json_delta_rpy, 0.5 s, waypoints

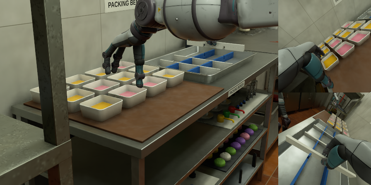R 764 -472 112, -1 -1 -100, 2 100 -1, 4, tips 22 45 152, 30 70 154, 6 70 154. L 622 535 178, 13 -1 -99, -97 19 -13, 111, tips 21 8 153, 30 -123 155, 5 -124 154. Base. Camera -26 1367 479, 55 -77 -32, -81 -58 0

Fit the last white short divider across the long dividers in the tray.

{"right": {"position": {"x": 1.6, "y": -2.5, "z": -42.3}, "rotation": {"roll": 0.0, "pitch": 0.1, "yaw": 0.0}, "grip": 0.00, "thumb": {"thumb_x": 1.9, "thumb_y": 18.1, "thumb_z": -6.8}, "index": {"index_x": -0.5, "index_y": -14.5, "index_z": -5.8}, "middle": {"middle_x": 0.5, "middle_y": -7.4, "middle_z": -3.5}}, "left": {"position": {"x": 0.3, "y": -0.1, "z": -0.7}, "rotation": {"roll": -0.1, "pitch": 0.1, "yaw": 0.0}}}
